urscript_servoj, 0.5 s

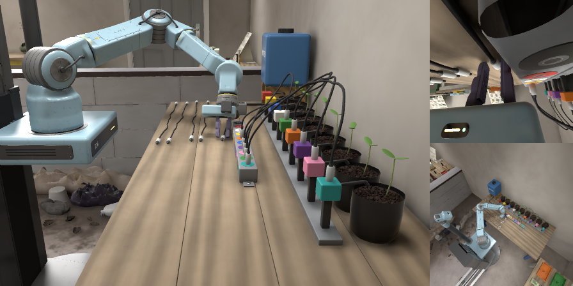R joints -53 73 -64 100 -120 -59 -90, 560 39 18, -6 -48 -88, 99 -11 -1, 19. Torso joints 494. Base. Camera 529 -1087 359, 0 95 -31, 100 0 -1
servoj([-0.9177, 1.2680, -1.1139, 1.7537, -2.0979, -1.0211, -1.5752])
rq_move(186)
set_torso([0.494])
set_base([0.000, 0.000, 0.0000])

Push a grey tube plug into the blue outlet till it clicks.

servoj([-0.9112, 1.2671, -1.1056, 1.7499, -2.0923, -1.0185, -1.5790])
rq_move(253)
